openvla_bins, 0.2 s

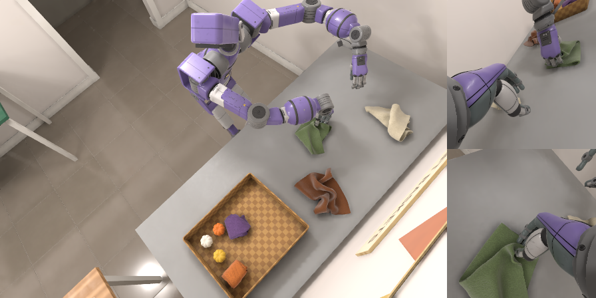R 483 -135 1396, -4 66 75, 65 -56 52, 13, tips 15 33 124, 21 61 125, 4 61 125, -13 61 122. L 633 -327 1340, 20 49 85, 1 -86 50, 41, tips 15 -19 124, 21 -75 125, 4 -75 125, -13 -75 121. Base. Camera 1311, -19 -41 -89

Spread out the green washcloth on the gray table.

130 126 128 139 135 122 56 128 127 128 128 130 128 128 130 128 128 130 128 128 128 128 128 128 128 109 128 128 128 128 128 128 128 128 128 128 128 128 128 128 128
